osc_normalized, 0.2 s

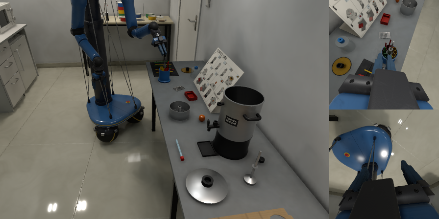R 136 -225 636, -15 3 -99, -9 -100 -2, 94. L 595 37 950, 67 -30 -68, -48 -87 -9, 14. Base. Camera 1500 -1276 1520, -46 69 -56, 82 57 3

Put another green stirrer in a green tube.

[0.000, 0.000, 0.000, 0.000, 0.000, 0.000, -1.00, -0.179, 0.079, -0.149, 0.376, 0.005, -0.210, 0.71, 0.000, 0.000, 0.000]
